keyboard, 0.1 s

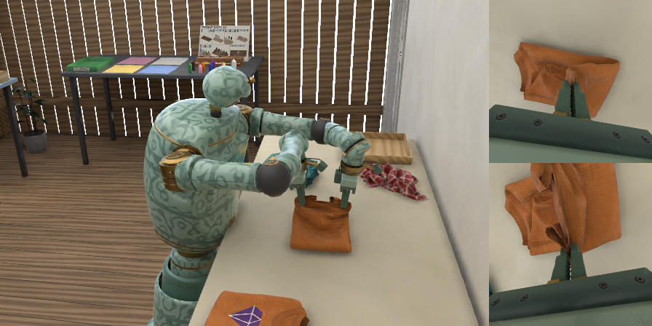R 170 794 1506, 15 99 5, -20 8 -98, 4. L 303 794 1481, -10 99 11, -20 9 -98, 4. Base. Camera 919, -1 40 92, 100 3 0

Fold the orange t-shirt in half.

R> x4 L> x4 B -2 10 0.0
